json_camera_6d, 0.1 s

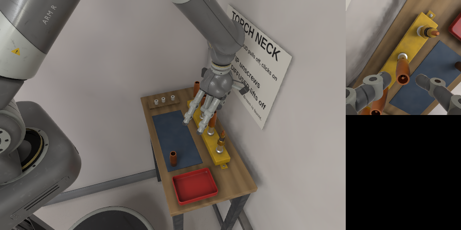R 151 -20 807, 2 69 72, -68 54 -50, 39, tips 0 -32 175, 30 124 157, 0 30 178, -30 124 157. Base. Camera 1611, -3 -69 -73
{"arm": {"position": [0.151, -0.020, 0.807], "rotation": [0.737, 0.476, -0.481, -0.676, 0.542, -0.499], "gripper": 0.039, "thumb": [0.000, -0.032, 0.175], "index": [0.030, 0.124, 0.157], "middle": [0.000, 0.030, 0.178], "ring": [-0.030, 0.124, 0.157]}, "base": [0.000, 0.000, 0.000]}

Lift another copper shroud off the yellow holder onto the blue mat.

{"arm": {"position": [0.151, 0.008, 0.836], "rotation": [0.736, 0.475, -0.482, -0.676, 0.549, -0.492], "gripper": 0.039, "thumb": [0.000, -0.031, 0.175], "index": [0.030, 0.125, 0.156], "middle": [0.000, 0.030, 0.177], "ring": [-0.030, 0.125, 0.156]}, "base": [0.000, 0.000, 0.000]}
